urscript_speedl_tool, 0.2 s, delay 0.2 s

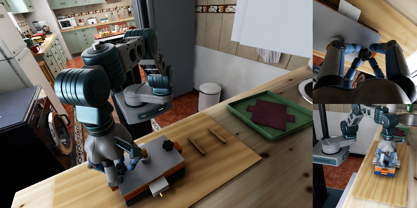R -148 379 240, 0 100 0, -99 0 -15, 39, tips 0 -29 157, 30 0 157, 0 29 157, -31 0 158. Base. Camera 484, -7 58 82, 99 11 0

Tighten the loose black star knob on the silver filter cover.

speedl(in_tool([0.000, 0.000, 0.000, 0.01, 0.00, -2.08]), a=5)
rq_move(187)
set_thumb([0.000, 0.000, 0.000])
set_index([0.000, 0.000, 0.000])
set_middle([0.000, 0.007, 0.000])
set_ring([0.000, 0.000, 0.000])
set_base([0.000, 0.000, 0.00])
